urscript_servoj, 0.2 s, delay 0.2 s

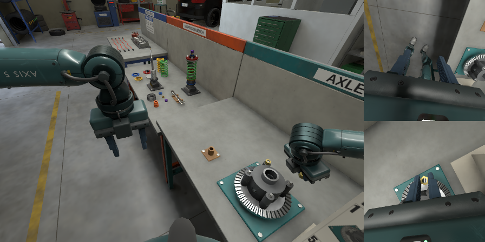R joints 94 65 -117 116 -121 88 -44, 401 -391 165, 10 -46 -88, -98 -19 -1, 16. L joints 110 40 -102 117 -76 84 -85, 386 133 310, 0 0 -100, 36 -93 0, 58. Torso joints 506. Base. Camera 114 0 624, 77 0 -64, 0 -100 0
servoj([1.6366, 1.1375, -2.0415, 2.0305, -2.1034, 1.5332, -0.7605]) # right
rq_move(217) # right
servoj([1.9220, 0.7024, -1.7827, 2.0369, -1.3242, 1.4736, -1.4829]) # left
rq_move(120) # left
set_torso([0.506])
set_base([0.000, 0.000, 0.0000])

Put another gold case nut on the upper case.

servoj([1.6192, 0.9387, -2.0094, 2.2211, -2.0098, 1.6847, -0.4297]) # right
rq_move(255) # right
servoj([1.9262, 0.7025, -1.7856, 2.0367, -1.3217, 1.4717, -1.4843]) # left
